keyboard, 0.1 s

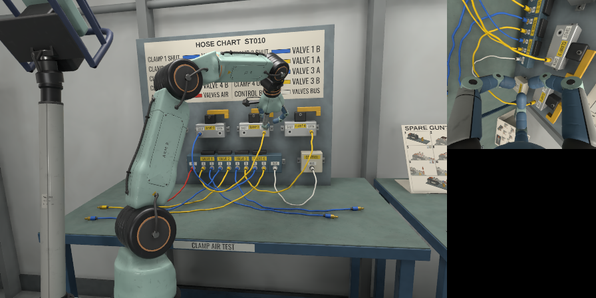R 168 142 1182, 2 78 62, 44 -56 70, 24, tips 0 -20 133, 17 10 133, -18 10 132. Base. Camera 463, -1 19 98, 100 4 0

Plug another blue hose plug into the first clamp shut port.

> a23 f1 s5 k1 q4 j1
